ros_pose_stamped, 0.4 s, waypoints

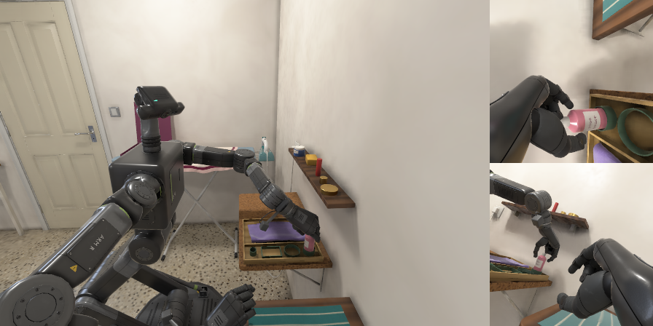R 346 -347 78, 59 64 -49, 49 19 85, 21, tips 15 22 124, 15 72 125, 6 43 74, -10 40 66, -21 39 60. L 588 -123 87, 39 37 -84, -70 71 -1, 27, tips 15 -17 124, 15 -76 125, 7 -43 74, -10 -40 66, -22 -39 59. Base. Camera 339 -771 643, 2 93 -36, 100 -3 -2
right_pose: {position: {x: 0.3462, y: -0.3470, z: 0.0784}, orientation: {x: 0.406, y: 0.761, z: 0.489, w: 0.128}}
right_gripper: {position: 0.0209}
right_thumb: {thumb_x: 0.0152, thumb_y: 0.0220, thumb_z: 0.1241}
right_index: {index_x: 0.0152, index_y: 0.0724, index_z: 0.1254}
right_middle: {middle_x: 0.0061, middle_y: 0.0432, middle_z: 0.0740}
right_ring: {ring_x: -0.0100, ring_y: 0.0405, ring_z: 0.0662}
right_little: {little_x: -0.0210, little_y: 0.0392, little_z: 0.0598}
left_pose: {position: {x: 0.5881, y: -0.1230, z: 0.0873}, orientation: {x: -0.366, y: 0.888, z: 0.101, w: 0.260}}
left_gripper: {position: 0.0272}
left_thumb: {thumb_x: 0.0148, thumb_y: -0.0175, thumb_z: 0.1242}
left_index: {index_x: 0.0145, index_y: -0.0762, index_z: 0.1253}
left_middle: {middle_x: 0.0066, middle_y: -0.0432, middle_z: 0.0740}
left_ring: {ring_x: -0.0097, ring_y: -0.0403, ring_z: 0.0658}
left_little: {little_x: -0.0216, little_y: -0.0394, little_z: 0.0592}
base: {forward: 0.0000, left: 0.0000, turn_left: 0.000}

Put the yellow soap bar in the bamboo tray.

right_pose: {position: {x: 0.3461, y: -0.3474, z: 0.0784}, orientation: {x: 0.406, y: 0.761, z: 0.489, w: 0.128}}
right_gripper: {position: 0.0208}
right_thumb: {thumb_x: 0.0153, thumb_y: 0.0213, thumb_z: 0.1242}
right_index: {index_x: 0.0149, index_y: 0.0722, index_z: 0.1253}
right_middle: {middle_x: 0.0061, middle_y: 0.0434, middle_z: 0.0742}
right_ring: {ring_x: -0.0100, ring_y: 0.0405, ring_z: 0.0655}
right_little: {little_x: -0.0207, little_y: 0.0393, little_z: 0.0599}
left_pose: {position: {x: 0.5551, y: -0.1038, z: 0.1554}, orientation: {x: -0.344, y: 0.896, z: 0.094, w: 0.263}}
left_gripper: {position: 0.0488}
left_thumb: {thumb_x: 0.0148, thumb_y: -0.0005, thumb_z: 0.1242}
left_index: {index_x: 0.0145, index_y: -0.0934, index_z: 0.1253}
left_middle: {middle_x: 0.0066, middle_y: -0.0431, middle_z: 0.0736}
left_ring: {ring_x: -0.0098, ring_y: -0.0407, ring_z: 0.0651}
left_little: {little_x: -0.0214, little_y: -0.0394, little_z: 0.0593}
base: {forward: 0.0001, left: 0.0001, turn_left: 0.000}
